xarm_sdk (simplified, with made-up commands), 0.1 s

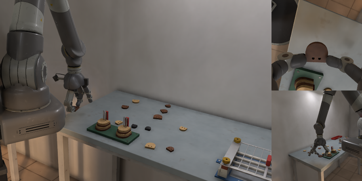R 332 265 74, 0 0 -100, 73 68 1, 36, tips 0 -31 158, 30 110 169, 0 28 160, -30 109 169. Base. Camera -145 -922 638, 53 77 -35, 83 -55 5
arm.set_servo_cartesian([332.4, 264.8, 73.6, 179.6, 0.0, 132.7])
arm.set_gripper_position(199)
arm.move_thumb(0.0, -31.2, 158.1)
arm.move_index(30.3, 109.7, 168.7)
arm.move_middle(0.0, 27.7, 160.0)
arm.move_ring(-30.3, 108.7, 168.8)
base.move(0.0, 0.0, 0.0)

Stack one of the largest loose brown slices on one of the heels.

arm.set_servo_cartesian([348.5, 240.1, 122.5, 180.0, -0.3, 155.7])
arm.set_gripper_position(116)
arm.move_thumb(0.0, -23.2, 155.1)
arm.move_index(30.3, 106.7, 169.7)
arm.move_middle(0.0, 15.7, 156.0)
arm.move_ring(-30.3, 104.7, 171.8)
